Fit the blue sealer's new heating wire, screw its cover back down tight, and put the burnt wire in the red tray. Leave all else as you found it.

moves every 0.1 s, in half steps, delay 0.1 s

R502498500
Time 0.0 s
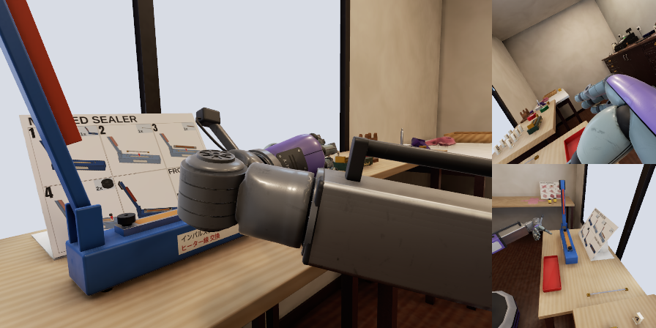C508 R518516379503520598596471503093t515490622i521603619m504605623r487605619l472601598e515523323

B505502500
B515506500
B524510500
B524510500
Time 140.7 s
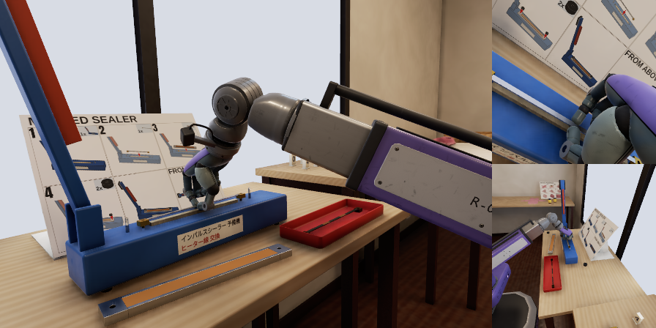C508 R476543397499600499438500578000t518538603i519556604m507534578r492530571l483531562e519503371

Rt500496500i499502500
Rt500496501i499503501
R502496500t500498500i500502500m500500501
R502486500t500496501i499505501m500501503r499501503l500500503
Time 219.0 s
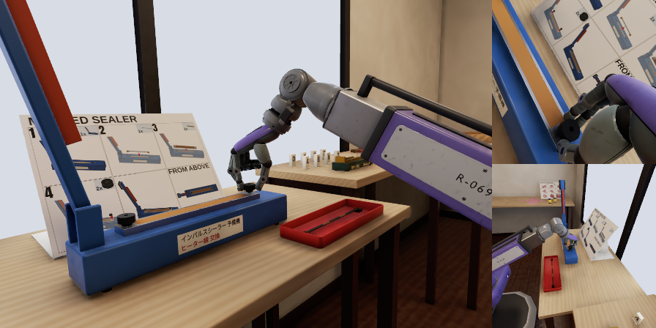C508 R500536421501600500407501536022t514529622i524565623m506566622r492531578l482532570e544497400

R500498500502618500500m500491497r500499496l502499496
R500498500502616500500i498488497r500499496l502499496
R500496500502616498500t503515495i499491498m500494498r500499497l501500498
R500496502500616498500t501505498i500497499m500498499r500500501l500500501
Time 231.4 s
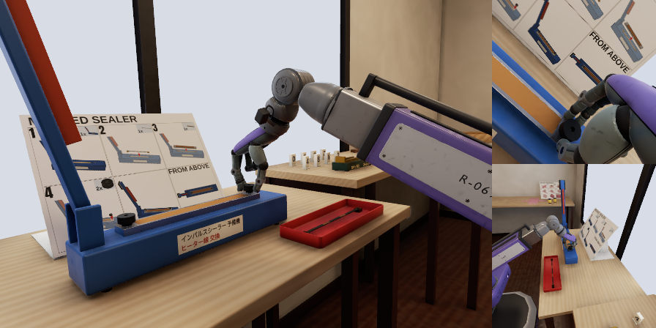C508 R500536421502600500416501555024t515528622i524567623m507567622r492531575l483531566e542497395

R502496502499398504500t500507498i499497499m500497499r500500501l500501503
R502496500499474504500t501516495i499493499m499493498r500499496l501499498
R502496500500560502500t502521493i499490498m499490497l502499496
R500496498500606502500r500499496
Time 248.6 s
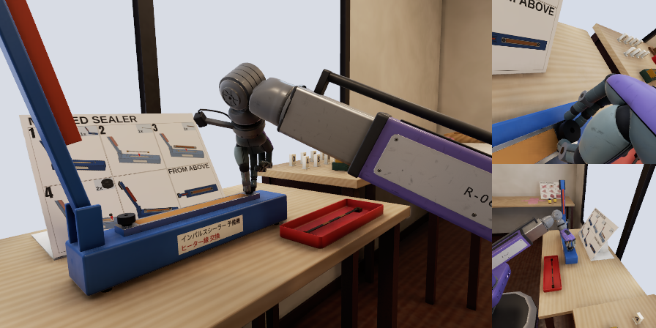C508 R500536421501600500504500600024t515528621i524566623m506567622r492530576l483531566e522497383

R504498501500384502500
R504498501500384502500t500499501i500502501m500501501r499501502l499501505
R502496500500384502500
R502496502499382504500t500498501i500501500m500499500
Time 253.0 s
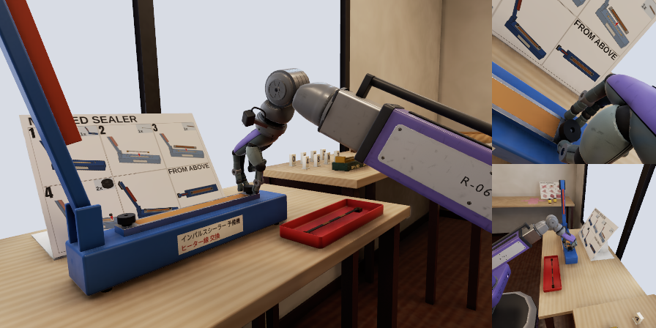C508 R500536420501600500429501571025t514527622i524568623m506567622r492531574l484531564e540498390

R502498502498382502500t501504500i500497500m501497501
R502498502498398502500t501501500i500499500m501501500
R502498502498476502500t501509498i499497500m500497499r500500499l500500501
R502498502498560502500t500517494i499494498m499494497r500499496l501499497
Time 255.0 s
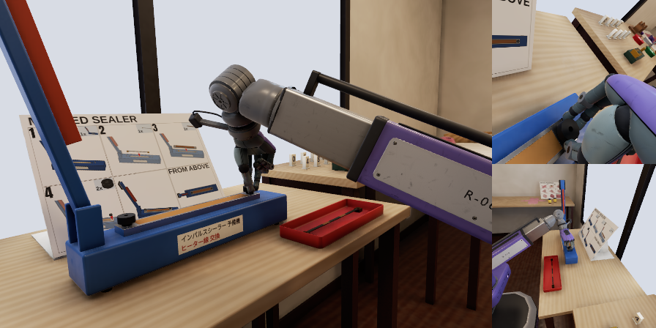C508 R501536421500600501534499594016t507533621i525564623m506563622r492529564l483531556e515497383

Rt515517494i497489497m499493497
Rt507507498i499495499m500497499r500500499
Rt499500500i501500500m500501500r500500501
Rt500499500
Ri500501500m500502500
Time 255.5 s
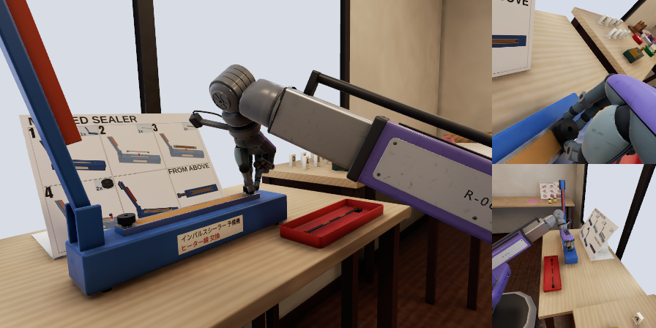C508 R501536421500600501535499594018t506532621i525566623m506563622r492529565l483531556e515497383

Rt502499500m500502500
Rt502498500i500502500m500503500r500500499
Rt502497500i500503500m500504500
Rt502497500i500502500
Rt501498500i500501500m500501500
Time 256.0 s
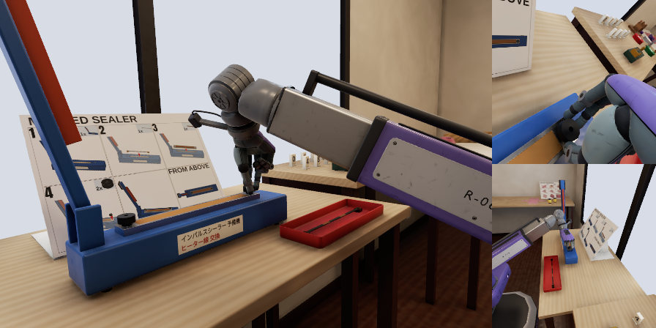C508 R500536421500600501535499594023t507529621i525568623m506567622r492529565l483531556e515497383

Rt502497500m500501500r500500503l500499504
R502480500t504494501i499504500m500504501r499501507l499500505
R502458502t505491501i499508500m500508501r499501505l499500506
R502444498504492503500t505490501i499511500m500511501r499500503l499501509
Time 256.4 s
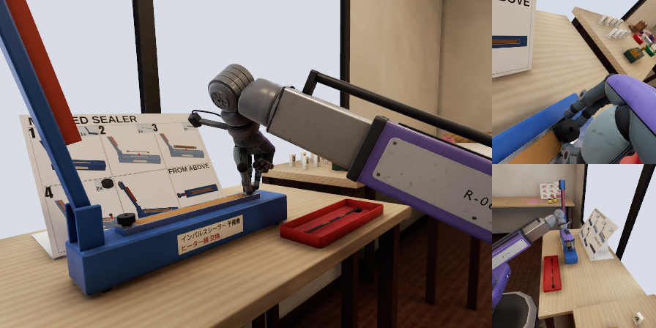C508 R500535421500600501535499594029t509526621i525570623m506569622r492529568l483531559e515496383

R507442495509482506500t503489500i499511500m500512500r500502507l500501507
R511446494514476511500t502489500i500511500m500512500l500501504
R511452494518472513500t501488500i500511499m500512500l500501502
R512458492518470511500t501488500i500511499m500512500l500501504
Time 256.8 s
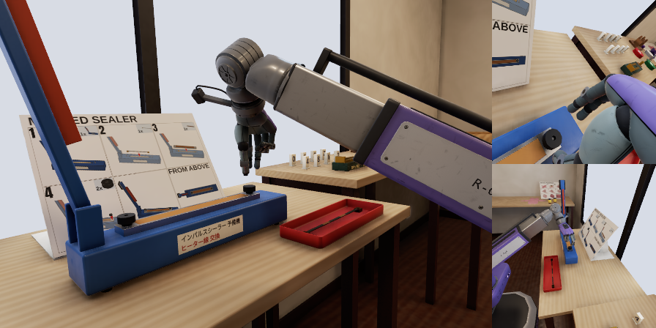C508 R501524420496600506525495597055t514513622i524583623m506583623r492530576l482532567e520488380

R512462492518470511500t500490500i500508499
R514462492518470513500t500494500
R513462494518470513500
R513462494518472513500m500501500
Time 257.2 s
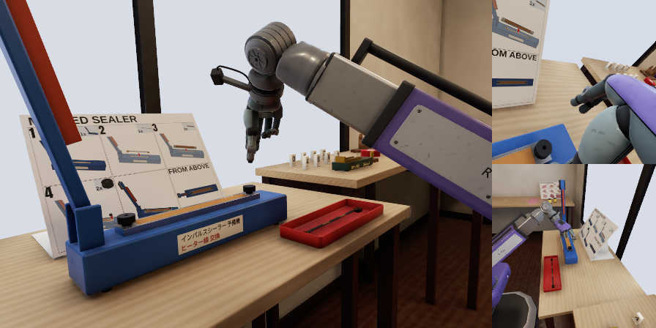C508 R502515419484597517504483598078t515501622i524594622m506594623r492531578l482532570e532486374

R513462494518472513500
R516460493518472513500
R516456493518472511500
R514456492514476511500
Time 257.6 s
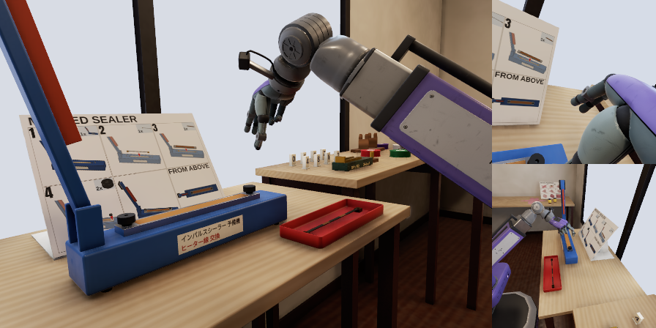C508 R504507418472592525486470594079t515500622i524594622m506595623r492531578l482532570e544485371

R514458492511480508500
R509472496507488505500
hold
R502498500
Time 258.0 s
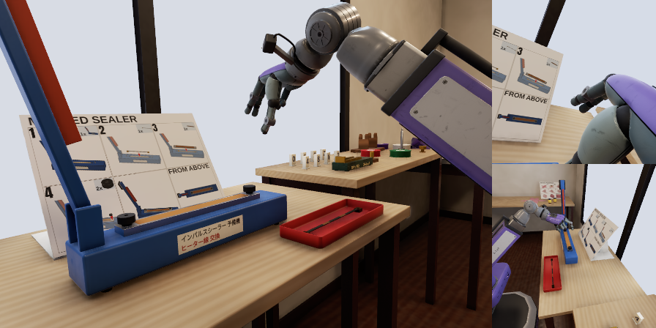C508 R506499416463588528475461589079t515500622i524594622m506595623r492531578l482532570e552483370

hold
hold
hold
hold
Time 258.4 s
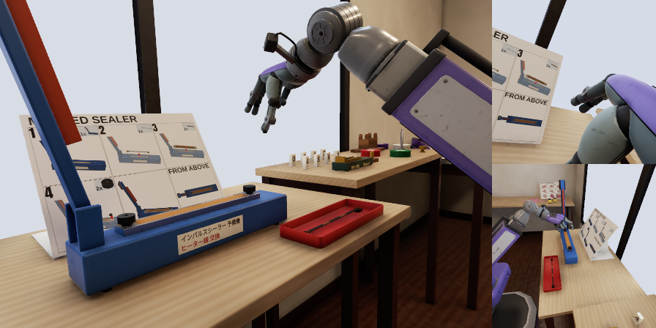C508 R506499416462588529475461588079t515500622i524594622m506595623r492531578l482532570e552483370

hold
hold
hold
hold
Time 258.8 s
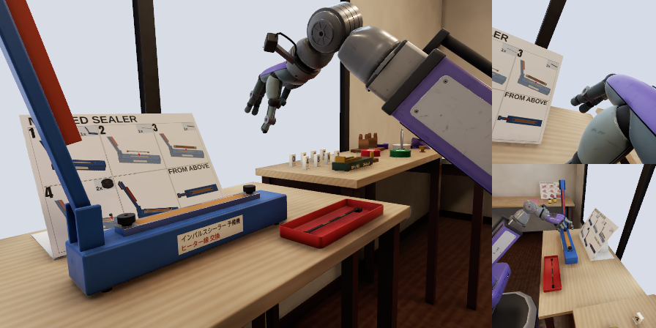C508 R506499416462588529475461588079t515500622i524594622m506595623r492531578l482532570e552483370

done
